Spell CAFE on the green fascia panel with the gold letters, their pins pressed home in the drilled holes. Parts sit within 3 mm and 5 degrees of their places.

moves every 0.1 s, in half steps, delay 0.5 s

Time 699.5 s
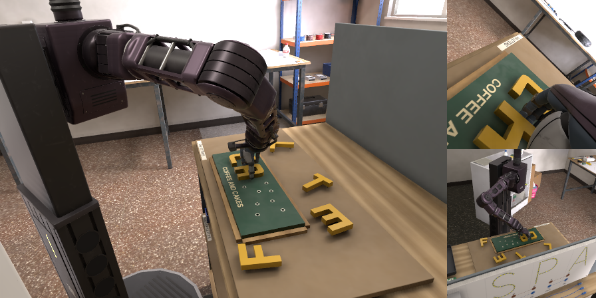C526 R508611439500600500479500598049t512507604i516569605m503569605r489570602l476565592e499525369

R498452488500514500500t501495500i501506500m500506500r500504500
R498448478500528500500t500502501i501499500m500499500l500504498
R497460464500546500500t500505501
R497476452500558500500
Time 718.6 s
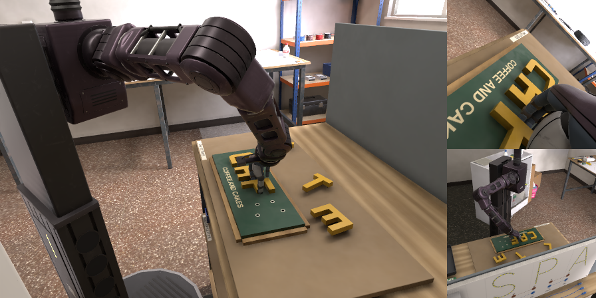C526 R513611421500600501479499598041t513509604i516563605m503563605r490564602l477558592e494517364

hold
hold
hold
R498498500
R498502500
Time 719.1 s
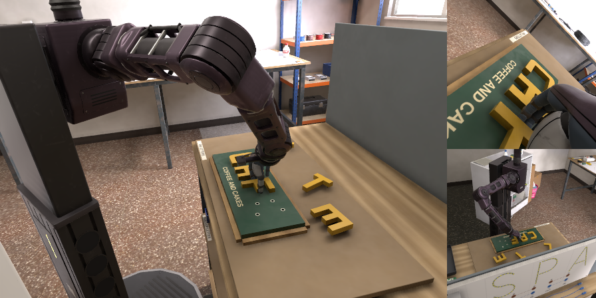C526 R513610421500600501479499598041t513509604i516563605m503563605r490564602l477558592e494517364

R498502500
hold
hold
hold
R498498500t504543485i501476493m501487496r500494499
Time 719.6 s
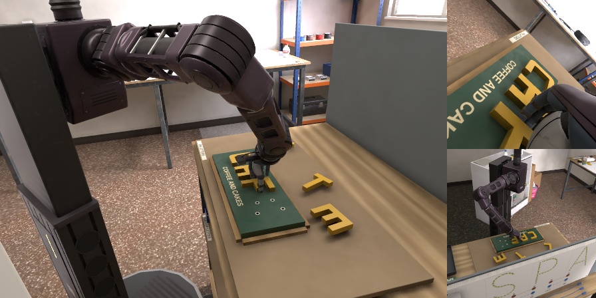C526 R513610421500600500479500598041t513510604i516563605m503564605r490564602l477558592e494517364

Rt501516498i501492499m500495499r500498500
Rt500499500i500501500m500501500r500501500l500501500
Rt500497500i499503500m500503500r500503500l500504500
Rt500496499i499505500m500505500r500505500l500506500
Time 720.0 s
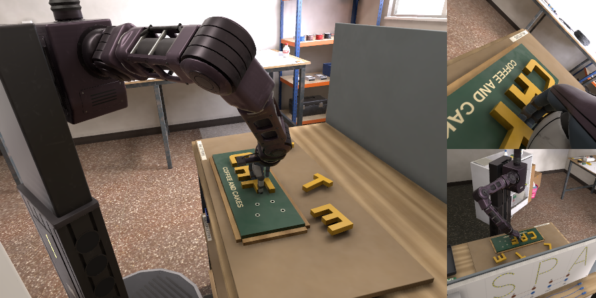C526 R513611421500600501479499598041t513510604i516563605m503563605r490564602l477558592e494517364

Rt500488498i500516499m500516499r500516500l500515500
Rt500492499i502514499m500513499r500512500l501513500
Rt500497501i502506500m500506500r500506500
Rt500503501i502498500m501499500l501504499
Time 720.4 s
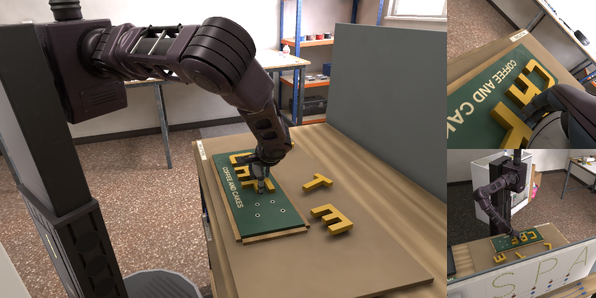C526 R513611420500600501479499598046t513507604i516566606m503565606r489565602l477559592e494517364

R498490504t500502501i501498501m501500501r500500499l500505498
R500472502498502500500m500501500r500501500
R506456496498510502500i500501500m500501500
R518448486500520502500l499502499
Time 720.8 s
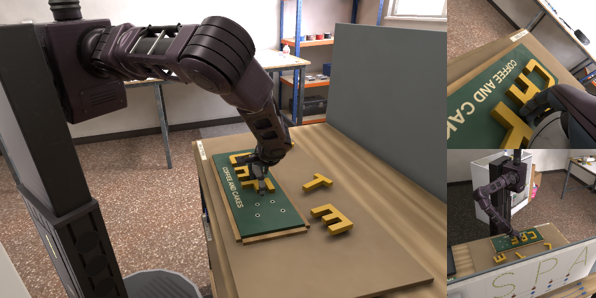C526 R513611420500600500480500598068t513498603i516579605m503578605r489578602l477574592e494517364

R531454473500534500500t500501500
R547468461500548500500
R559484451500560500500
R565494447500566500500
